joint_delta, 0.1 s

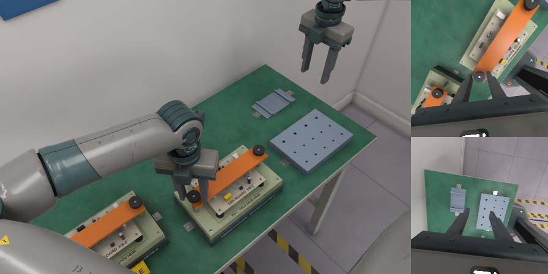R joints 107 57 -99 109 -80 92 -42, 561 -335 202, 0 0 -100, -100 -7 0, 60. L joints 107 37 -107 127 96 -76 42, 470 147 133, 0 0 -100, -71 -71 0, 43. Torso joints 659. Base. Camera 106 295 819, 56 -31 -77, -56 -83 -7

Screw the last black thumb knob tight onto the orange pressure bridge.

L511498487501503512872500 B500500500
